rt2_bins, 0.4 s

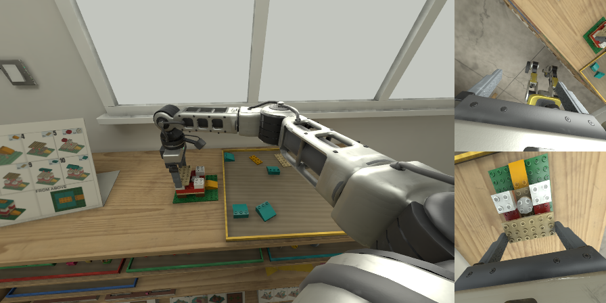R 536 -126 83, 1 1 -100, -88 47 -1, 95. L 335 221 397, 0 0 -100, 0 -100 0, 110. Base. Head -33 35. Camera 111 -48 455, 69 -45 -57, -54 -84 0

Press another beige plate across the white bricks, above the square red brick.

0 128 128 140 128 128 128 58 128 128 128 128 128 128 0 128 128 128 128 128
